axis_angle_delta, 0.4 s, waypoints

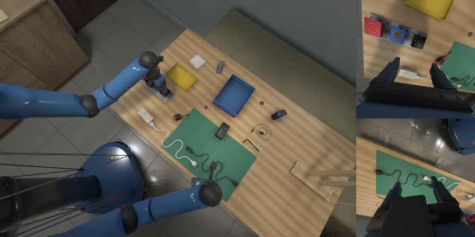R 584 -255 156, 11 7 -99, -84 54 -6, 80. L 578 253 155, 7 -8 -99, 53 -84 11, 80. Base. Camera 464 -161 1014, 16 25 -96, 91 -42 4

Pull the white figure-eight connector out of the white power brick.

right position: -2.3 9.6 -2.7; rotation: 0.47 -0.25 0.85 21.2; gripper: 4.6
left position: -3.8 -1.6 -2.8; rotation: -0.57 -0.01 0.82 25.5; gripper: 7.2
base: 0.0 0.0 0.0
